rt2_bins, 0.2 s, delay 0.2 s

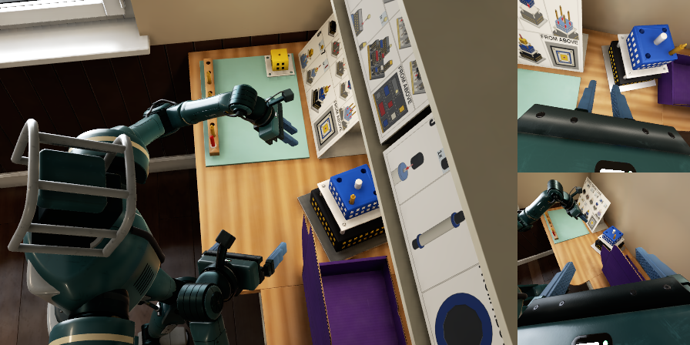R 364 -61 516, 46 69 -56, 89 -32 33, 110. L 491 367 246, 60 -3 -80, -4 -100 0, 28. Base. Camera 357 -547 1623, 2 51 -86, 100 -7 -1

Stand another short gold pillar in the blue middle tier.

0 128 128 128 128 128 128 0 105 158 119 127 127 143 191 128 128 128
